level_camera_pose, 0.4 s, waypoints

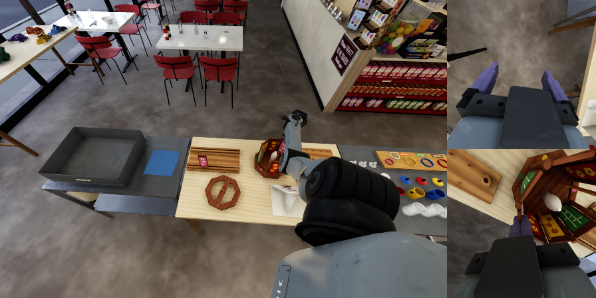R 392 830 639, 0 100 0, -78 0 -62, 5. L -176 731 -178, -17 98 7, 41 0 91, 94. Base. Head -66 55. Camera 1021, 0 82 57, 100 0 0
R598708410500600500422500438005 L456683205483598507541500591094 B500500500 E500500

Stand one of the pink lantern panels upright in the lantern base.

R598713410500600500422500438000
